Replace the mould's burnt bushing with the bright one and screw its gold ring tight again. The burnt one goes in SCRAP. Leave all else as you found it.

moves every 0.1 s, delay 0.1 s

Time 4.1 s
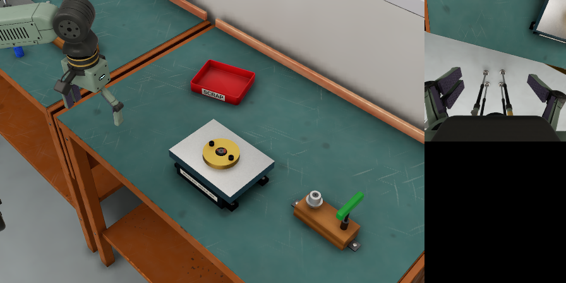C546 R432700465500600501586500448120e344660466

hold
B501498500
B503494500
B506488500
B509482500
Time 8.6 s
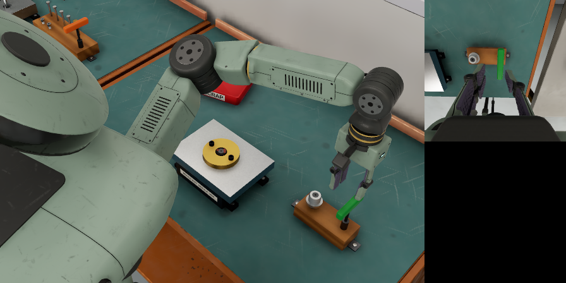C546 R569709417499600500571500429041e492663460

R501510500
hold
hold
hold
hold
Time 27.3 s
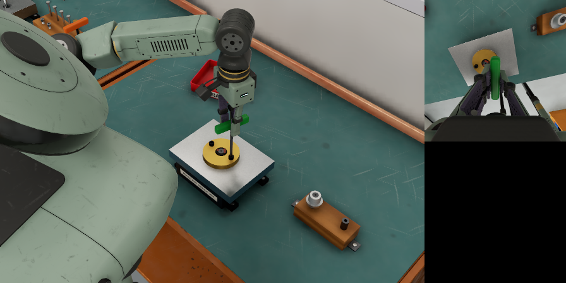C546 R509703458500600500558500419014e422664467

R500499500500445500500e494480488
R500499500500445500500e497490494
R500500500500444500500e499498499
R500500500500444500500e500503502
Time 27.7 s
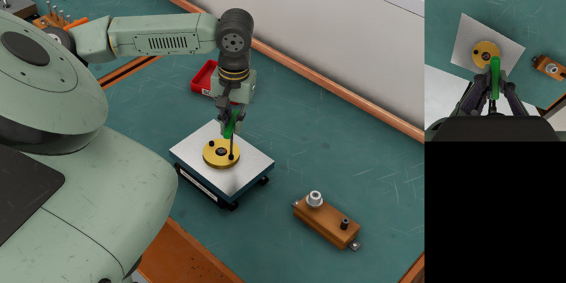C546 R509703458500600500599500487014e420659464

R500500500500444500500e499499499
R500500500500444500500e499498498
R500499500500444500500e500501500
R500499500500445500500e501504502
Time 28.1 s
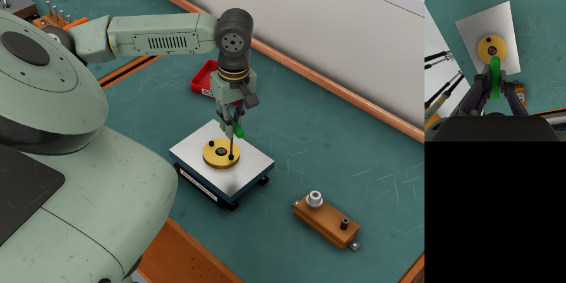C546 R508703458500600500578500563014e420659464

R500499500500444500500e500498499
R500499500500444500500e500498499
R500500500500444500500e500502501
R500500500500445500500e501501500
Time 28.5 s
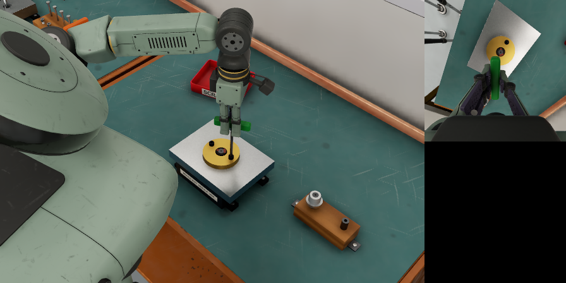C546 R508703458500600500507500600014e420659464

R500500500500444500500e500500500
R500500500500444501500e501502502
R500500499500444501500e500498499
R500500499500443501500e500497498
